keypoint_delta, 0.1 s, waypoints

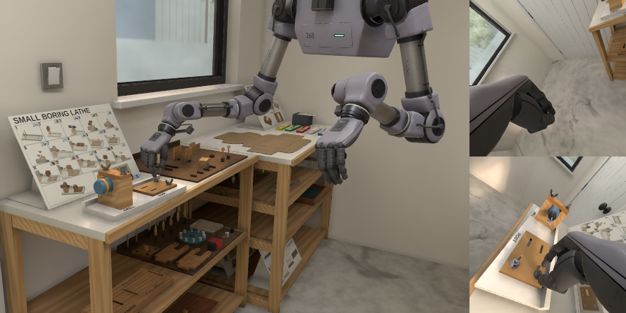R -253 429 1411, -1 100 -1, -61 -2 -79, 5, tips 15 32 125, 22 61 126, 5 43 74, -11 40 66, -27 38 59. L 237 280 933, 12 99 -12, 86 -4 52, 0, tips 14 -41 123, 21 -51 125, 5 -50 125, -11 -51 122, -29 -52 109. Base. Camera 493, 1 25 97, 100 -4 0

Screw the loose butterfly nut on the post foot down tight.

R496497498486500507522499488t499499499i500500500m500500500r500500500l500500500 L499500499503499503496499498t501497499i500503499m500501500r500500500 B500500501
